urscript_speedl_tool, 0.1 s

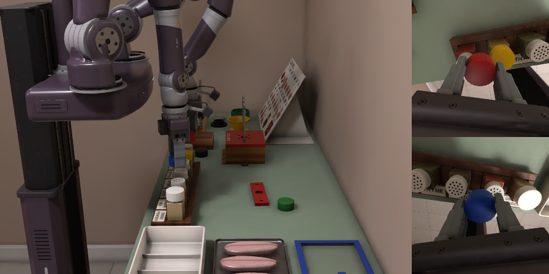R -93 492 1334, 0 100 -1, 30 -1 -95, 45. L -68 496 1567, 0 100 -1, -40 -1 -92, 45. Base. Camera 649, -1 31 95, 100 3 0

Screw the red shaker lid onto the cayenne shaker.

speedl(in_tool([0.009, -0.086, -0.009, -0.01, 0.00, -0.30]), a=5) # right
rq_move(159) # right
speedl(in_tool([-0.074, -0.059, -0.022, -0.04, 0.00, -0.57]), a=5) # left
rq_move(159) # left
set_base([0.000, 0.000, 0.00])
